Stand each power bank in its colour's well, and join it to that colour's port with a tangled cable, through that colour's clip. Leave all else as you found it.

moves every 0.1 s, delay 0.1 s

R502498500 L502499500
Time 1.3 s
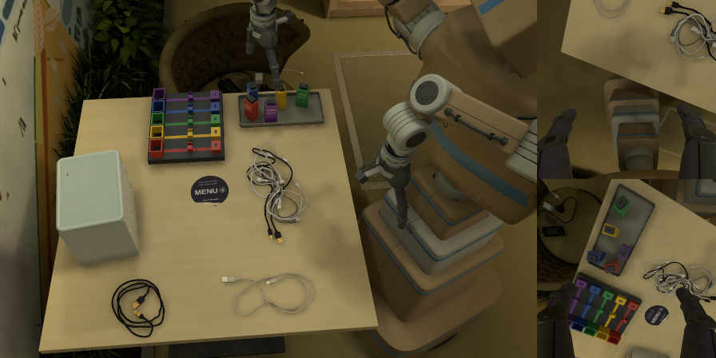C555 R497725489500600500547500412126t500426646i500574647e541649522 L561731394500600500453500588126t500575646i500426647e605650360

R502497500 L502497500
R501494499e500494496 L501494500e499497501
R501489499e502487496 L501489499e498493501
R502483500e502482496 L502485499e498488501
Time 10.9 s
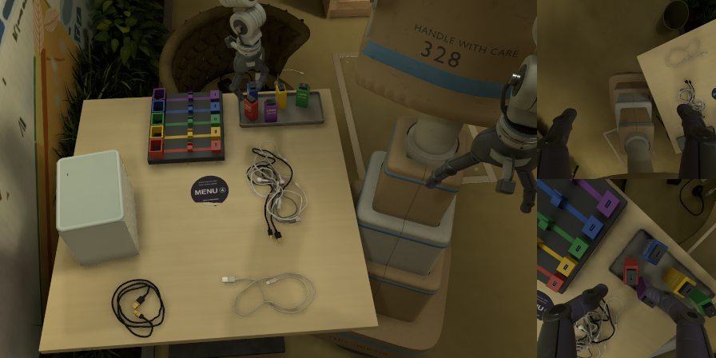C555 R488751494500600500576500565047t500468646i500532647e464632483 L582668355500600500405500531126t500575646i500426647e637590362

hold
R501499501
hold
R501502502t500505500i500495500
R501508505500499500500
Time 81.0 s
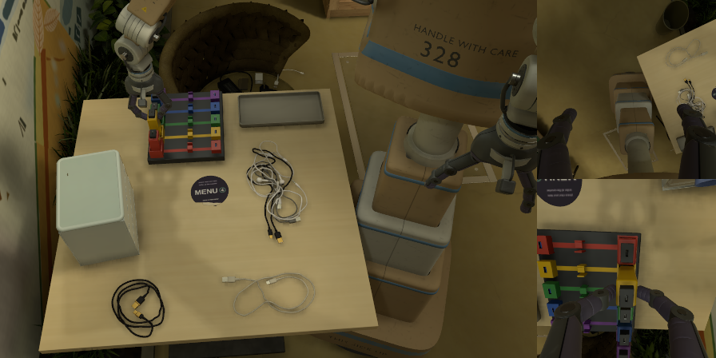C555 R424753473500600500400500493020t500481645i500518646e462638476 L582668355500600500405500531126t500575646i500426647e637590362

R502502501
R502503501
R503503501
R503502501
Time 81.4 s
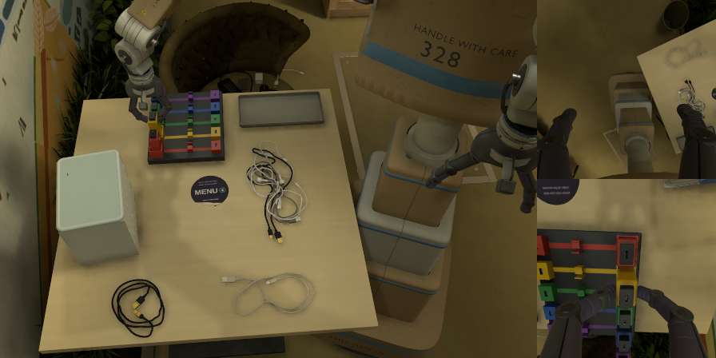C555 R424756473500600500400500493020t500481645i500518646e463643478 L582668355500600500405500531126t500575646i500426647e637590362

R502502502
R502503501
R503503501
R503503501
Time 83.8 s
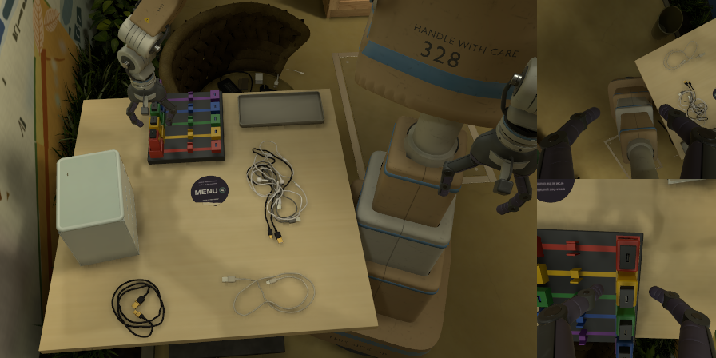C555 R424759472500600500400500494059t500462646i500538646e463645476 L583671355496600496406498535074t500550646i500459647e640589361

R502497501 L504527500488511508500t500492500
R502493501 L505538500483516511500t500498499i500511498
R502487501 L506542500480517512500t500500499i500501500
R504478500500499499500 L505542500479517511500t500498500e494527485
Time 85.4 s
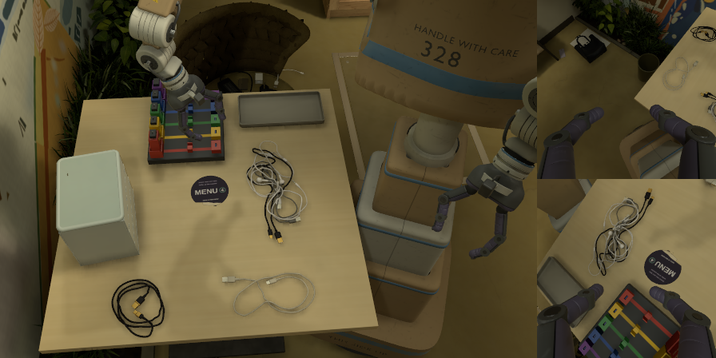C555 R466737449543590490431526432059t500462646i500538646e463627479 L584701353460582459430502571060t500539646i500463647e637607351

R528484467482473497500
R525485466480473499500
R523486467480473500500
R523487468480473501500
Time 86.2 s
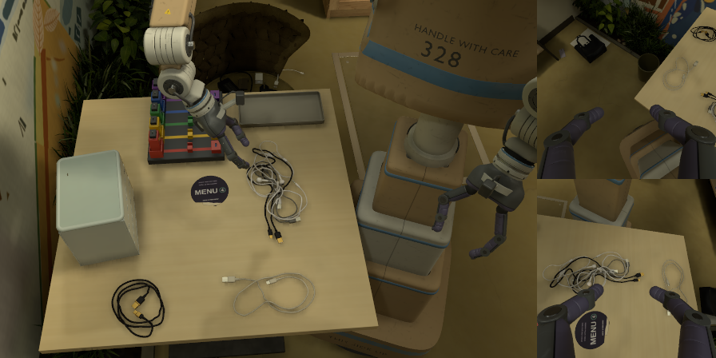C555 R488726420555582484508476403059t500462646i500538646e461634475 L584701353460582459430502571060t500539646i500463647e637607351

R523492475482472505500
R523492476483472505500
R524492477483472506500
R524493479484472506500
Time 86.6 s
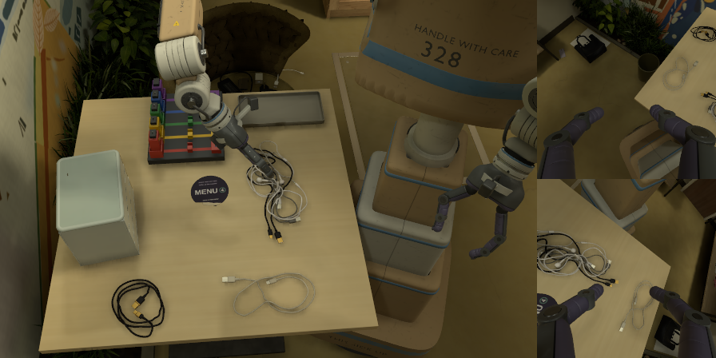C555 R497722408555582486548455425059t500462646i500538646e461644468 L584701353460582459430502571060t500539646i500463647e637607351

R524493480484471507500
R523493480485471507500e502511471
R523493481485472507500e502505469
R523493482485471508500e502499470
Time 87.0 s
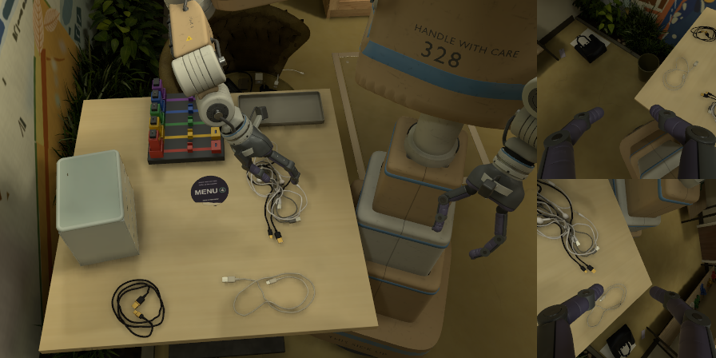C555 R506720398551585489578448465059t500462646i500538646e461651457 L584701353460582459430502571060t500539646i500463647e637607351

R524493483485471508500e503496468
R523493483485472508500e504493468
R523493484486472508500e505490468
R523493486486471509500e507488466
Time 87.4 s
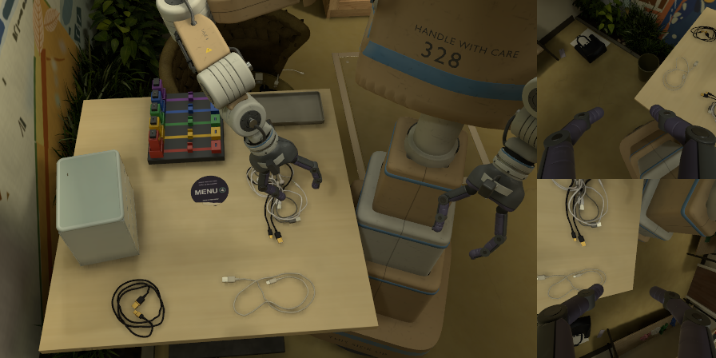C555 R516718390545589491589457514059t500462646i500538646e462649444 L584701353460582459430502571060t500539646i500463647e637607351

R523493487486470510500e509488466
R522493487487471510500e511489467
R521493488487472510500e512487469
R520493489487471510500e514485469
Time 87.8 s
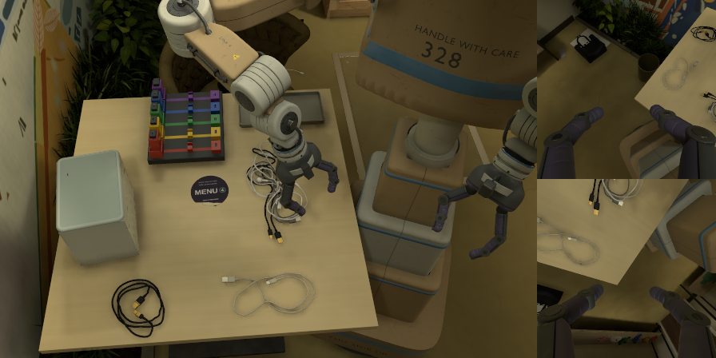C555 R525716383535593490577477559059t500462646i500538646e466644429 L584701353460582459430502571060t500539646i500463647e636607351

R520493490488471510500e515484471
R519494491488472511500e517486472
R519493491488471512500e520481471
R517493492489471512500e520480473
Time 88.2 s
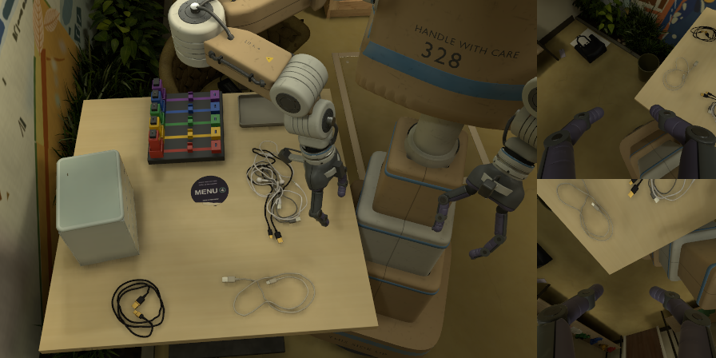C555 R532713378525596486545502589059t500462646i500538646e472637416 L584701353460582459430502571060t500539646i500463647e636607352

R516494493489471512500e520483477
R516494494489472512500e523481478
R515494494489472513500e524483479
R514493494489472514500e527481480
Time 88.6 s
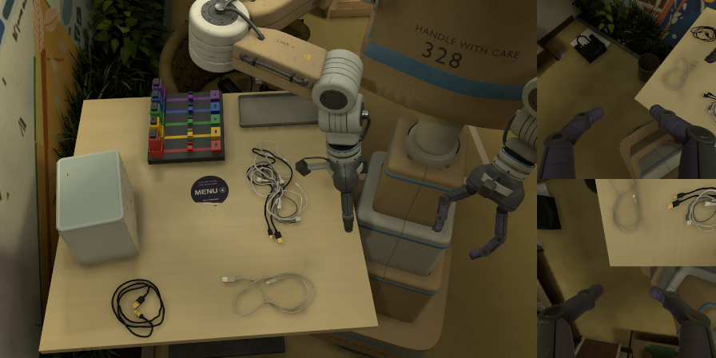C555 R539711374514597479501521598059t500462646i500538646e481629405 L584701353460582459430502571060t500539646i500463647e636607352

R513493494490472514500e530479482
R512494494491472515500e528484484
R512494495490471515500e531483486
R511493495490473515500e532482488
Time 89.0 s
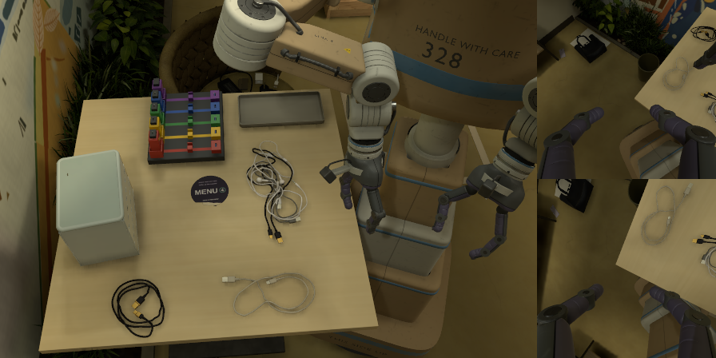C555 R544709370504595469454530584059t500462646i500538646e494621396 L584701353460582459430502571060t500539646i500463647e636607352

R509492495491473516500e532482491
R508492496491473518500e535481492
R507492496491473519500e535484493
R507492495492475517500e530488496
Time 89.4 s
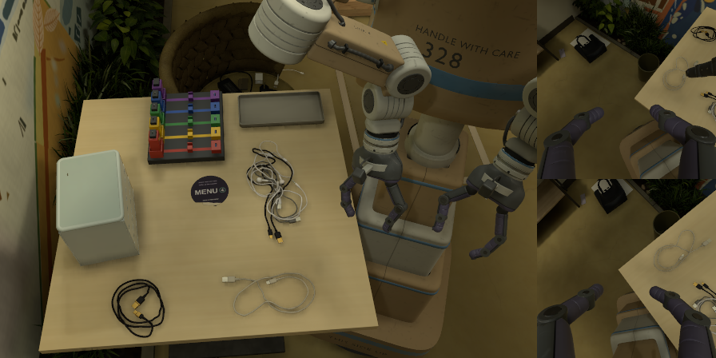C555 R547706367497590456418523552059t500462646i500538646e509612391 L584701353460582459430502571060t500539646i500463647e636607352

R506492496492477516500e532485499
R503494498494484511500e523489501
R502497500498494505500
hold
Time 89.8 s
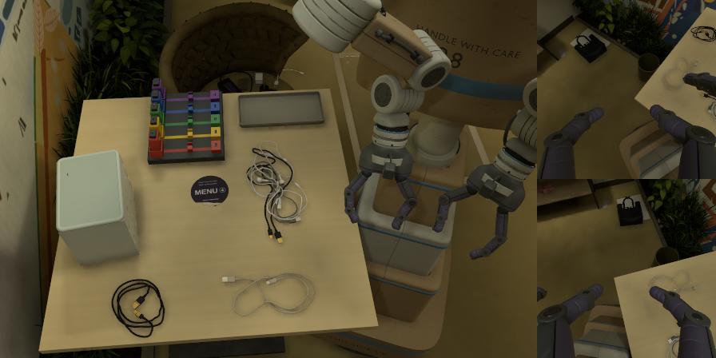C555 R549703364493583445402505520059t500462646i500538646e522606390 L584701353460582459430502571060t500539646i500463647e636607351

hold
hold
hold
R500499502
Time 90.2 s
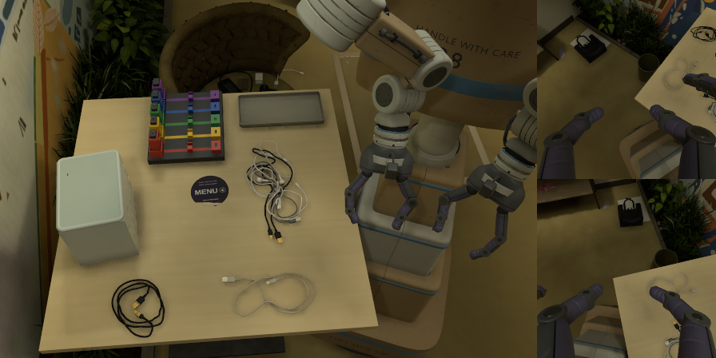C555 R549703364492583445402504519059t500462646i500538646e523605390 L584701353460582459430502571060t500539646i500463647e636607351

R499500502 L501498503
hold
hold
R500499502500499500500
R501498501498496503500
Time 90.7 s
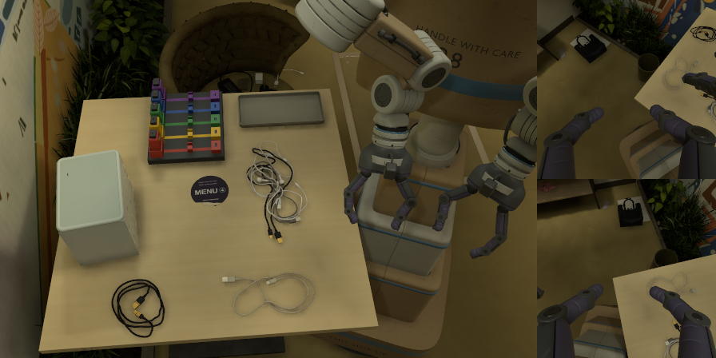C555 R549704364492583445402504520059t500462646i500538646e522606390 L584701353460582459430502571060t500539646i500463647e636607352

R502497500497493505500
R502497500498495504500
hold
R500499501500500500500
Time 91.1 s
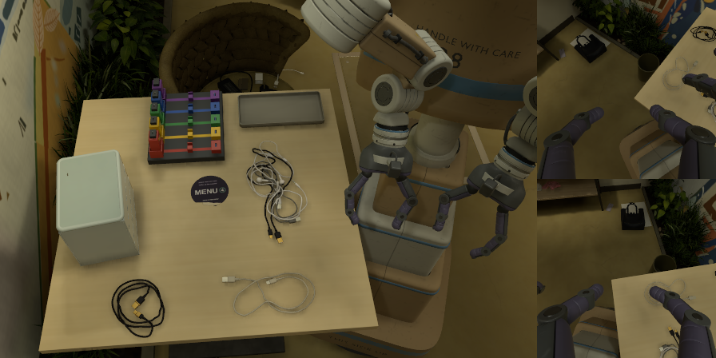C555 R549703364492581442401500513059t500462646i500538646e525606390 L584701353460582459430502571060t500539646i500463647e636607352

hold
hold
hold
B500500496
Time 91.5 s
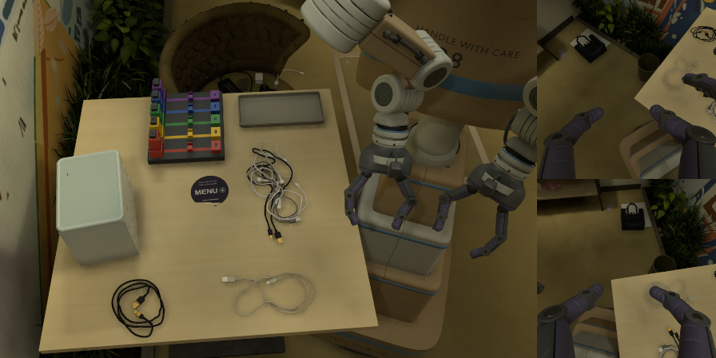C555 R549703364492581442401500513059t500462646i500538646e524606390 L584701353460582459430502571060t500539646i500463647e636607352

B500500488
B500500479
B499499470
B499499461
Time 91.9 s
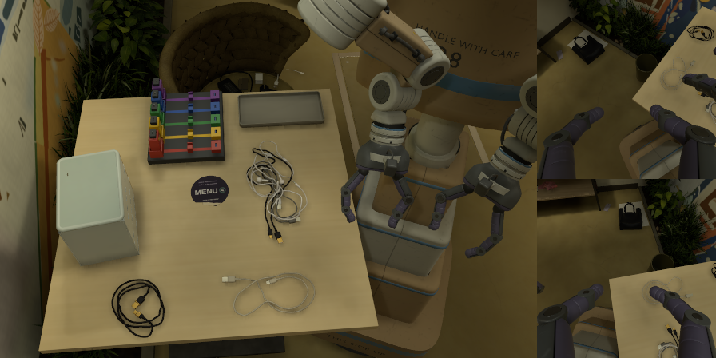C555 R547703366490581443401499516059t500462646i500538646e523606392 L582701354459582460432502573060t500539646i500463647e633607351

B499499453
B499499446
B499499441
B499499435
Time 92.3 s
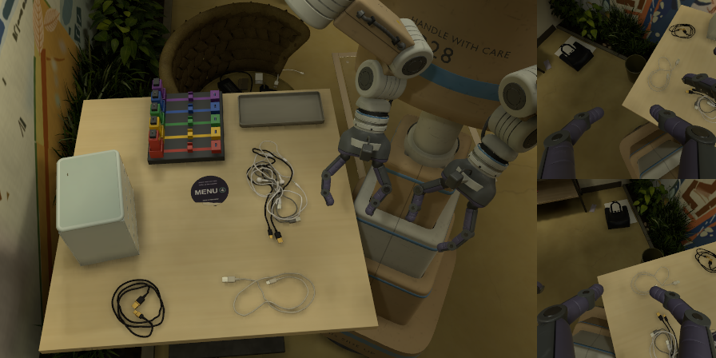C555 R537703374483581445404500529059t500462646i500538646e517606404 L570701358454582466443502582060t500539646i500463647e620607348

B499498429
B498498425
B498499424
B499499421
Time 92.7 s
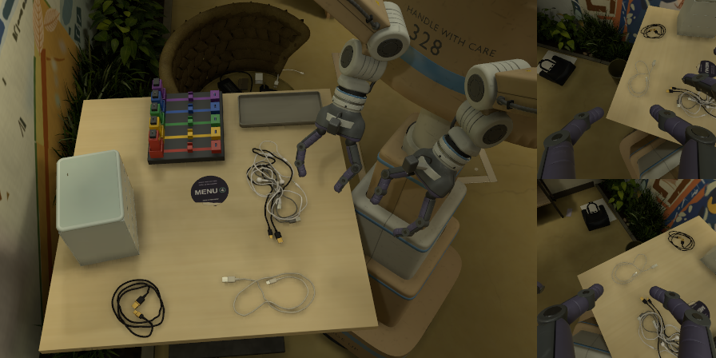C555 R524703390471581450413500549059t500462646i500538646e510606424 L552701367448582477462502592060t500539646i500463647e600607346

B499498418
B498498417
B498498421
B499499421
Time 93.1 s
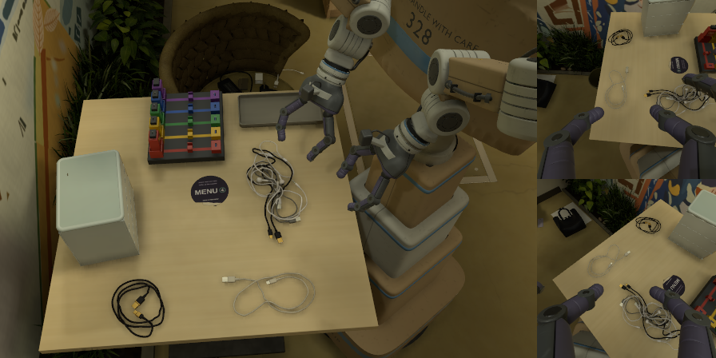C555 R513703411460581458427500569059t500462646i500538646e509606447 L536701382444582490485502599060t500539646i500463647e577607350

B499499423
B498498427
B498498432
B499499436
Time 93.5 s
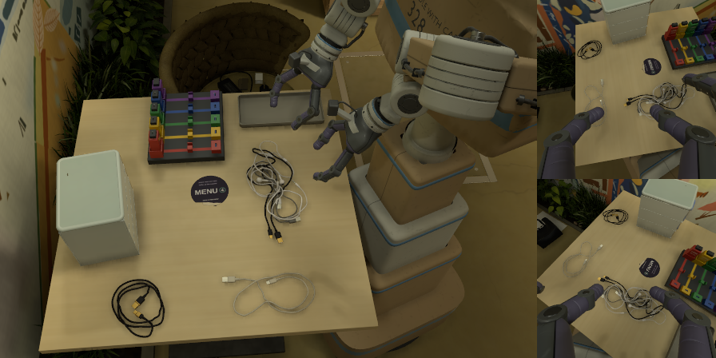C555 R509703433451581468445500584059t500462646i500538646e512606469 L524701399443582504509502600060t500539646i500463647e556607359

B499499444
B499499450
B499499458
B499499466
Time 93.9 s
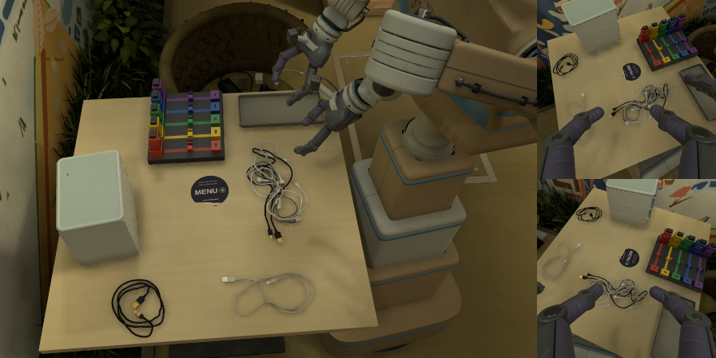C555 R509703450446581478461500592059t500462646i500538646e519606485 L517701415444582514526502596060t500539646i500463647e542607369

B500500473
B500500482
B500500491
hold
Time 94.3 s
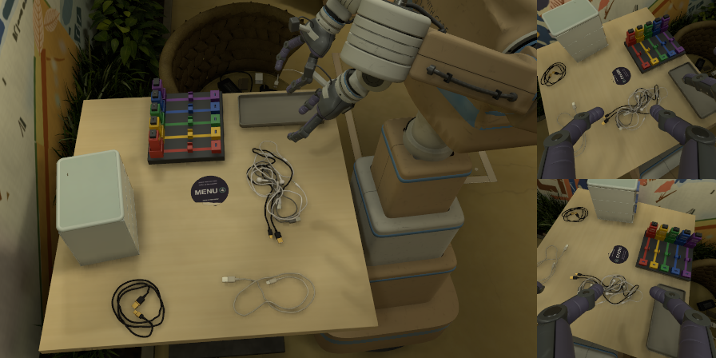C555 R510703458445581482469500595059t500462646i500538646e523606492 L515701422446582518534502594060t500539646i500463647e536607374

hold
hold
hold
hold
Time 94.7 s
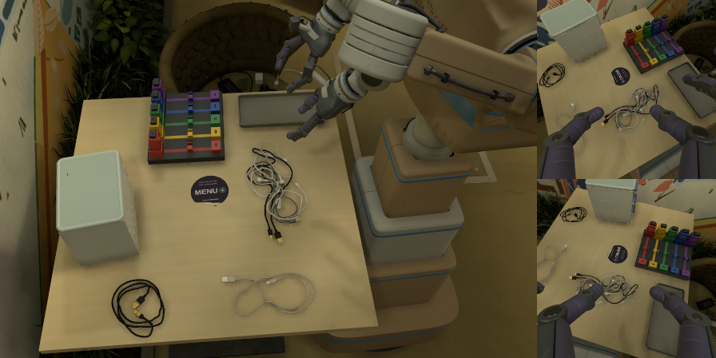C555 R510703459445581483469500595059t500462646i500538646e523606492 L515701422446582519535502594060t500539646i500463647e536607375

R502502500e496508505 L501502500e498508495
R502508500e494517507 L501508500e497518493
R501514500e494524507 L501514500e497525493
R501518500e494528507 L501518500e497530494
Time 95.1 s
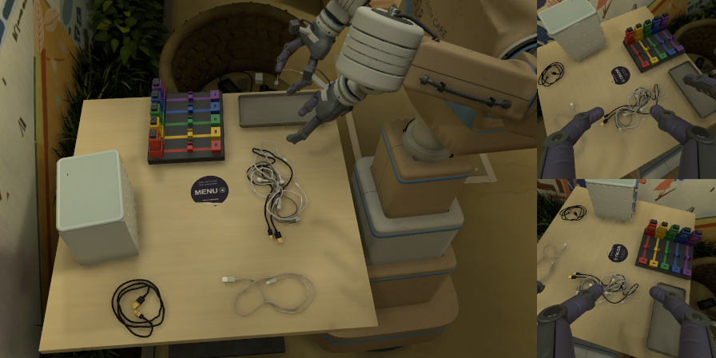C555 R510706458445582483469500595059t500462646i500538646e522609493 L515704422446582519535502594060t500539646i500463647e535610374

R501522501e494532505 L502522501e496533494
R502525500e494534504 L502525501e496535495
R502524500e495533503 L501524500e497533496
R501521500e496528504 L501521500e498528496
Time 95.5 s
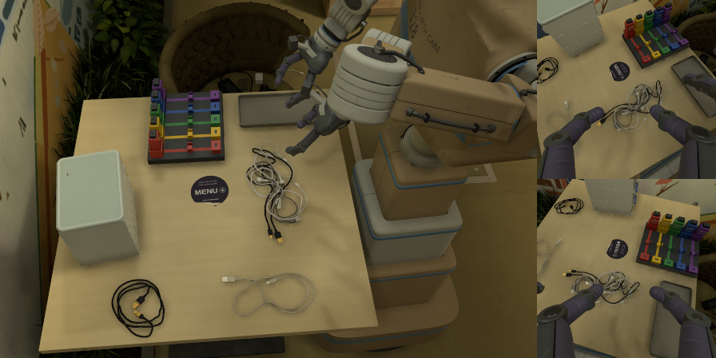C555 R510717458445582483469500595059t500462646i500538646e520623494 L515715422446582519535502594060t500539646i500463647e533624372

R501519500e497526504 L502519500e498526496
R502519500e497526504 L502519501e498527496
R502520501e497526504 L501519500e498527496
R502521501e497526504 L501520500e498527496
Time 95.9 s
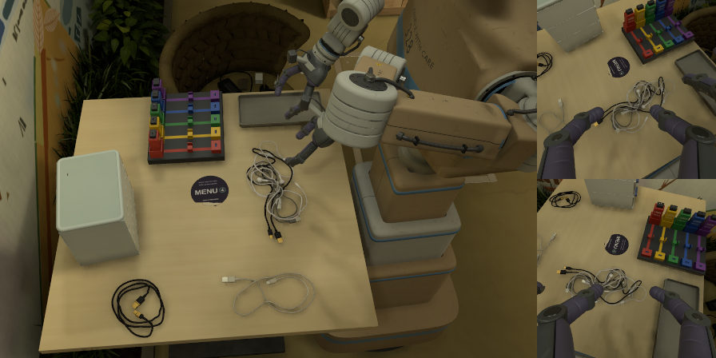C555 R510726459445581483469500595059t500462646i500538646e518634495 L515724422446582519535502594060t500539646i500463647e532636371

R501521500e497527503 L502521500e498528497
R501521500e497527503 L502521500e498527497
R502520500e497525503 L501520500e498526497
R502520500e498524502 L501521500e498528497
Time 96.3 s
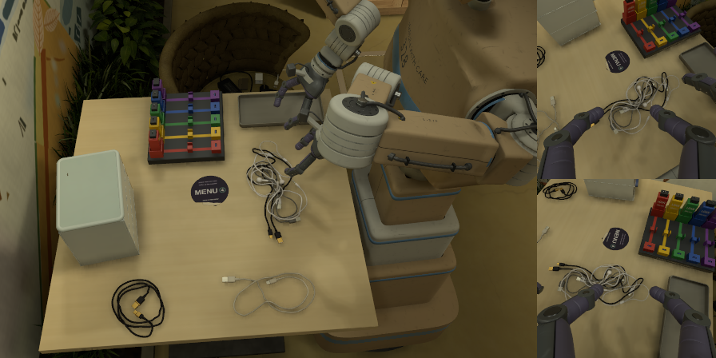C555 R510735459445581483469500595059t500462646i500538646e518646495 L515733422446582519535502594060t500539646i500463647e532648371

R501520500e498522501 L501520501e498528497
R501519500e498521501 L502519501e498527497
R501517500e499519501 L501517500e498525497
R502515500e499517502 L502515500e498524497
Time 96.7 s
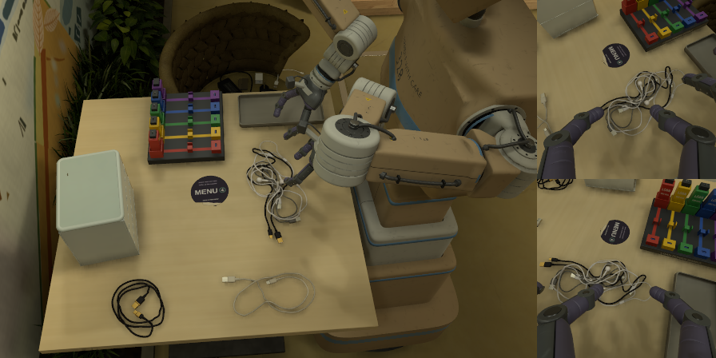C555 R510745458445581483469500595059t500462646i500538646e517656495 L515743422446582519535502594060t500539646i500463647e531659370

R502511500e499513502 L502511500e499520496
R501505500 L501505500e499514497
hold
hold
